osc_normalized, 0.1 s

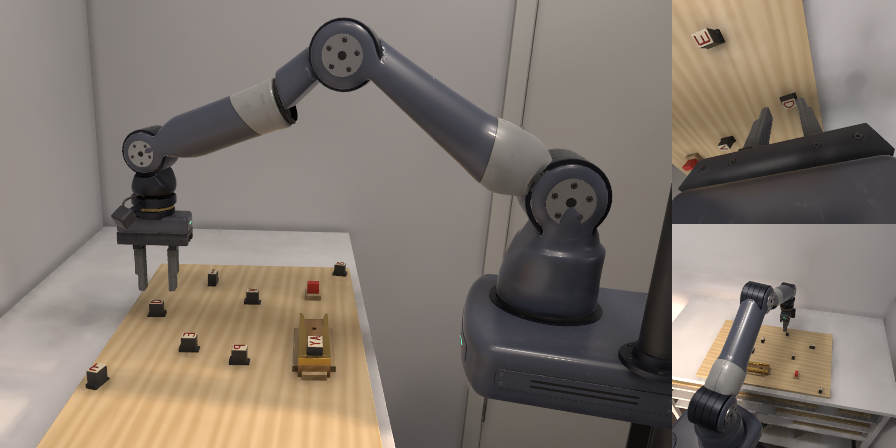R 679 63 882, 0 0 -100, 96 28 0, 38. Base. Camera 188 870 1269, 22 -93 -29, -97 -24 4

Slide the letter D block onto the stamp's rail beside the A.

[0.006, 0.003, -0.009, 0.000, 0.000, 0.000, 0.31, 0.000, 0.000, 0.000]
